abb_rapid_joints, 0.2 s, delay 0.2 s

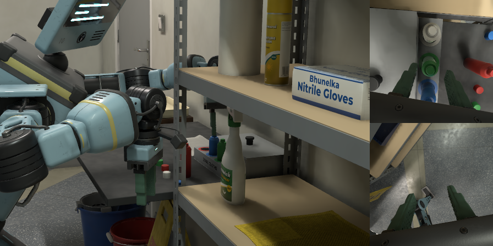R joints 123 94 -74 130 100 -102 62, 342 -428 135, 1 -1 -100, -42 -91 0, 55. L joints 122 17 -70 58 -91 97 131, 654 109 138, -1 -23 -97, -100 1 1, 47. Torso joints 310. Base. Camera 197 -1641 576, 18 96 -22, 98 -19 1
T_ROB_R: MoveAbsJ [123.1,93.9,-73.6,130.3,100.2,-102.2,62.5], vmax, fine, tool0;
T_ROB_R: g_MoveTo 54.7;
T_ROB_L: MoveAbsJ [121.7,16.9,-70.0,58.0,-91.4,97.3,131.0], vmax, fine, tool0;
T_ROB_L: g_MoveTo 47.4;
Set_torso [310.3];
Set_base [0.0,0.0,0.0];

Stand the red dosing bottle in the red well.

T_ROB_R: MoveAbsJ [123.2,93.9,-73.5,130.4,100.2,-102.2,62.5], vmax, fine, tool0;
T_ROB_L: MoveAbsJ [120.1,21.2,-69.4,69.6,-90.4,97.6,138.2], vmax, fine, tool0;
Set_base [0.1,0.0,0.0];
